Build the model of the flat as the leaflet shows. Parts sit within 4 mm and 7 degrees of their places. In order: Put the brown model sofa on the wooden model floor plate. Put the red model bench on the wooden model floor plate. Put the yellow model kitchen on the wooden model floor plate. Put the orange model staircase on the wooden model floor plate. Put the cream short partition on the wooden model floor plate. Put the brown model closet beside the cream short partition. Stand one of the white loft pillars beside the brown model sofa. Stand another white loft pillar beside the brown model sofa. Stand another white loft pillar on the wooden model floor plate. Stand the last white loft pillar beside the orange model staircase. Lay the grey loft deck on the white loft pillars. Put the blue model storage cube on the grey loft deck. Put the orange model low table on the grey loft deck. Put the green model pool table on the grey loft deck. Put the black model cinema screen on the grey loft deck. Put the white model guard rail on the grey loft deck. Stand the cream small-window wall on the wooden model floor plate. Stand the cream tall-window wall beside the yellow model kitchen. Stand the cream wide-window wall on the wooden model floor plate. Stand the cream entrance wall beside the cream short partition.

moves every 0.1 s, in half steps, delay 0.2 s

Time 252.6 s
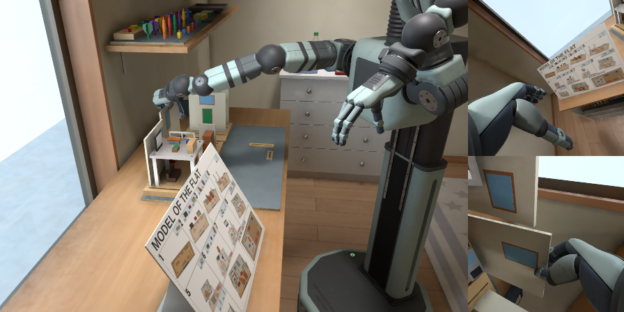C527 R437623588509566575401496515002t513531604i520545605m505545605r492536547e528571554 L558576422501600501594499534081t513510603i518411604m503411605r489410602e596510488

R507492501502492499500
R508494498504492498500
R506494499
hold
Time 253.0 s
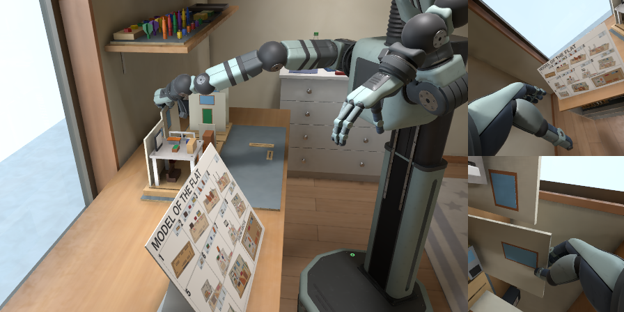C527 R438622587506564576401497510002t513531604i520545605m505545605r492536547e529568552 L558576422501600501594499534081t513510603i518411604m503411605r489410602e596510488

hold
hold
hold
R505500502t500511496m500496498
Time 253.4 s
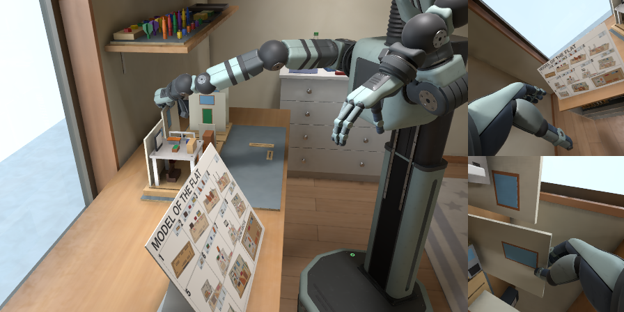C527 R438622587505564577401497510002t513531604i520545605m505545605r492536547e529567552 L557576422501600501594499534081t513510603i518411604m503411605r489410602e596510488

R506504499
R506504499
hold
R504500500
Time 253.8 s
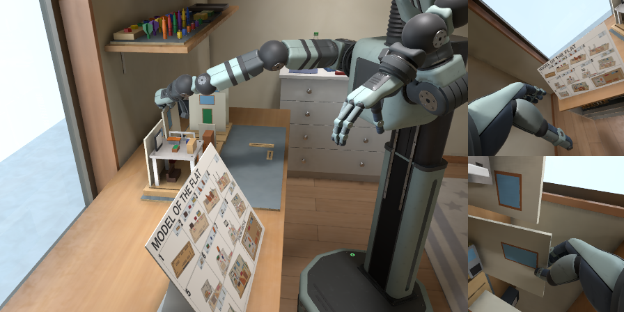C527 R438623587505564577401497510001t512531604i520545605m505546605r492536547e530568552 L558576422501600501594499534081t513510603i518411604m503411605r489410602e596510488

hold
hold
hold
R499498503
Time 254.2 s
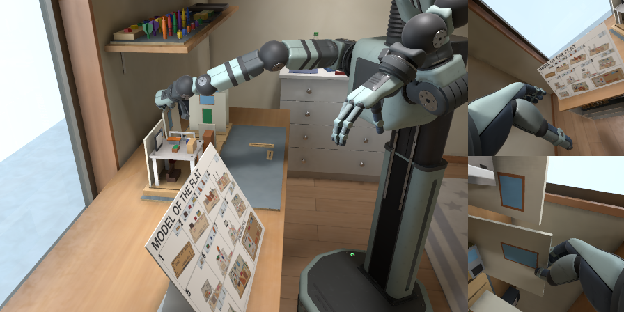C527 R438623587505564577401497510001t512531604i520545605m505546605r492536547e530568551 L558576422501600501594499534081t513510603i518411604m503411605r489410602e596510488

R496496502
R496496502
R496496502
hold
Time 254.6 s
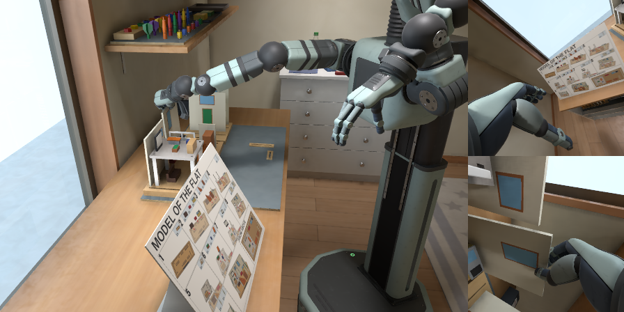C527 R437623587505564577401497510001t512531604i520545605m505546605r492536547e529569552 L558576422501600501594499534081t513510603i518411604m503411605r489410602e596510488

hold
hold
R503500501
R503502501
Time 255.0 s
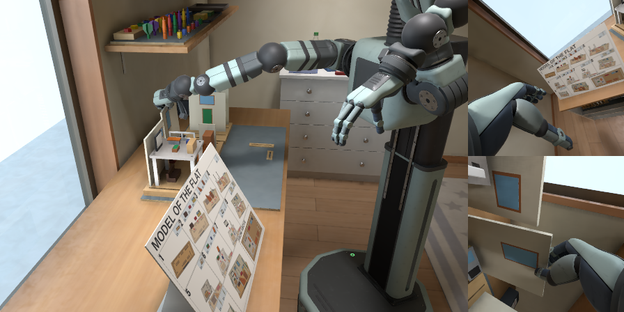C527 R437623587505564577401497510001t512531604i520545605m505546605r492536547e529569553 L558576422501600501594499534081t513510603i518411604m503411605r489410602e596510488

R505504502
R505504502
R503504501
R503506501
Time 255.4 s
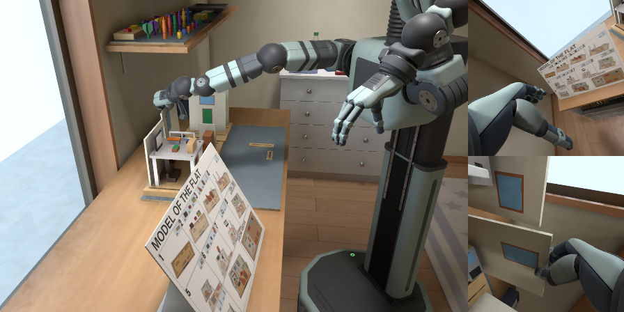C527 R437624587505564577401497510001t512531604i520545605m505546605r492536547e529570553 L558576422501600501594499534081t513510603i518411604m503411605r489410602e596510488

hold
hold
hold
R503488501
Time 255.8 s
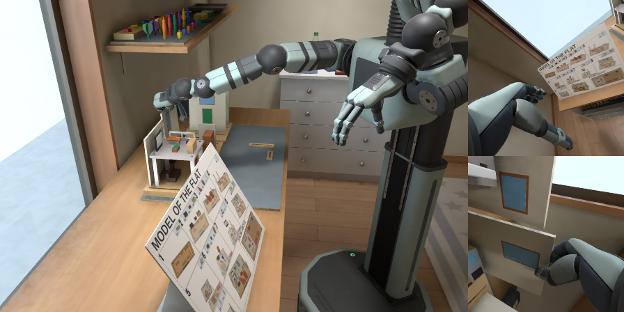C527 R437625587505564577401497510001t512531604i520545605m505546605r492536547e528571553 L558576422501600501594499534081t513510603i518411604m503411605r489410602e596510488

R503482501
R504484503500502500500
hold
R504496503500502500500
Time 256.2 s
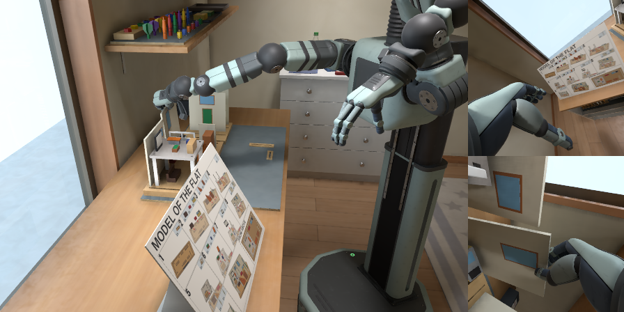C527 R437623587506564577401497510001t512531604i520545605m505546605r492536547e529570553 L558576422501600501594499534081t513510603i518411604m503411605r489410602e596510488

R504498503
hold
hold
R504498500499500503500
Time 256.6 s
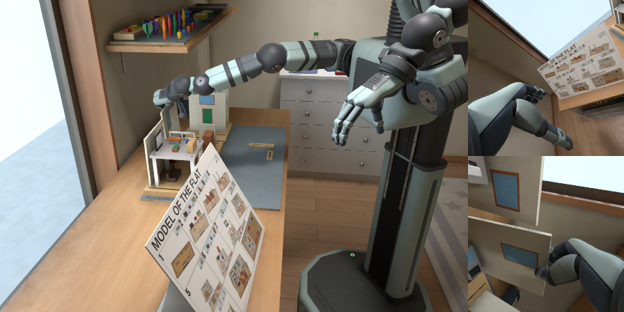C527 R437623588507564577401497511001t512531604i520545605m505546605r492536547e528570553 L558576422501600501594499534081t513510603i518411604m503411605r489410602e596510488

R507496501
R507496501500502504500
hold
R504498500t502511497
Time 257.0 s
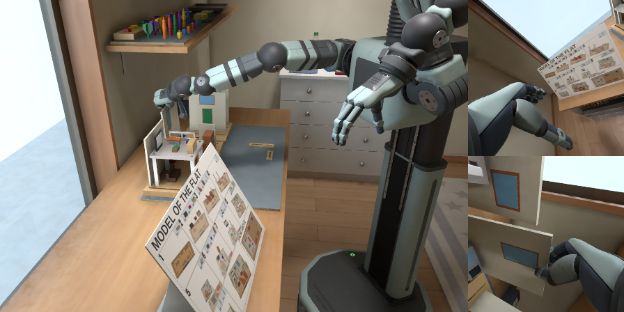C527 R437623588506564576401495512001t512531604i520545605m505546605r492536547e529569552 L558576422501600501594499534081t513510603i518411604m503411605r489410602e596510488

hold
hold
hold
R505500504
